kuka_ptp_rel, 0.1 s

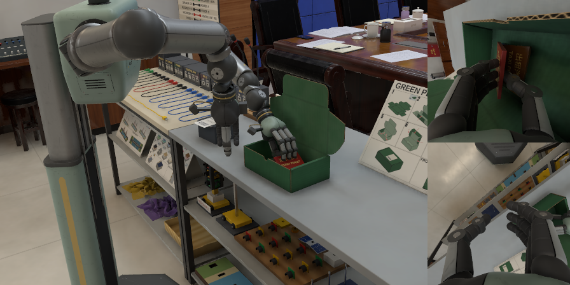R joints 115 57 -117 129 -67 10 71, 417 -216 212, 0 18 -98, 0 98 18, 28, tips 0 -24 145, 23 23 146, 0 22 147, -23 22 146. L joints 66 42 -101 96 -15 -7 75, 595 27 62, 39 -66 -64, -41 50 -77, 4, tips 0 14 146, 23 -8 147, 0 -8 146, -23 -7 147. Torso joints 784. Base. Camera 484 -1455 738, -8 92 -38, 100 6 -7

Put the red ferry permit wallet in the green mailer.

R: GRIP(27.9)
L: PTP_REL {A1 -0.02, A2 0.10, A3 0.00, A4 0.09, A5 0.01, A6 -0.01, A7 -0.03}
L: GRIP(4.9)
L: SET_index({index_x 0.0, index_y -1.1, index_z 0.0})
L: SET_middle({middle_x 0.0, middle_y -1.0, middle_z 0.0})
L: SET_ring({ring_x 0.0, ring_y -1.1, ring_z 0.1})
